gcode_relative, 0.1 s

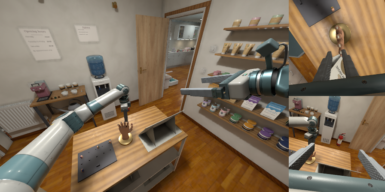R 524 -186 670, 76 50 -41, 59 -80 12, 128. L 711 185 277, -4 0 -100, 97 24 -4, 28. Base. Camera 147 3 840, 85 5 -52, 6 -100 0

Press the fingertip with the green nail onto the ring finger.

T1 G91 G1 X-0.1 Y0.8 Z0.1
T2 G91 G1 X-8.8 Y18.6 Z-6.5 A1.8 B0.3 C-6.2 S28.5
